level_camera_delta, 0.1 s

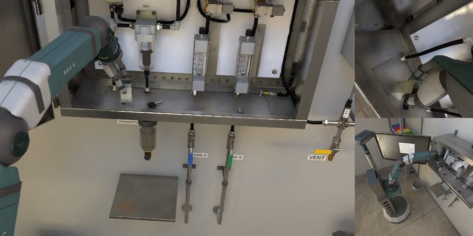R -142 510 931, 33 94 4, -12 0 99, 29, tips 15 23 125, 22 66 125, 4 68 125. Camera 584, 2 55 83, 100 -3 0

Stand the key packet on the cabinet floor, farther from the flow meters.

R493512502500499500485t501508499i500494499m500498499
